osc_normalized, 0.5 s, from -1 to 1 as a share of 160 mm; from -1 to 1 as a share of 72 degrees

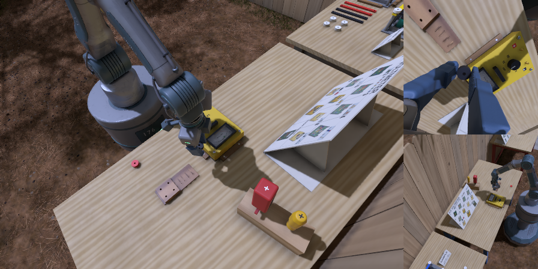R 468 70 112, -6 8 -99, -61 78 10, 27. Base. Camera 791 -85 697, -49 25 -84, 62 78 -13

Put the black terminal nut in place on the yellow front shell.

[-0.654, 0.522, -0.008, 0.005, -0.003, -0.342, 0.61, 0.000, 0.000, 0.000]
